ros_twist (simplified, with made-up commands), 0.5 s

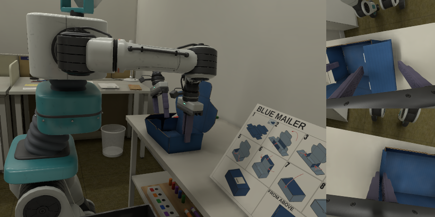R 491 -37 59, 0 -1 -100, -2 100 -1, 8. L 487 211 76, 1 -42 -91, -2 91 -42, 104. Base. Camera -11 -870 447, 41 87 -27, 91 -40 8

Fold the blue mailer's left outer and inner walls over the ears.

right_twist: {linear: {x: 0.000, y: 0.000, z: 0.000}, angular: {x: 0.00, y: 0.00, z: 0.00}}
right_gripper: {position: 0.005}
left_twist: {linear: {x: -0.002, y: -0.051, z: 0.025}, angular: {x: 0.00, y: 0.00, z: 0.00}}
left_gripper: {position: 0.104}
cmd_vel: {linear: {x: 0.000, y: 0.000}, angular: {z: 0.000}}
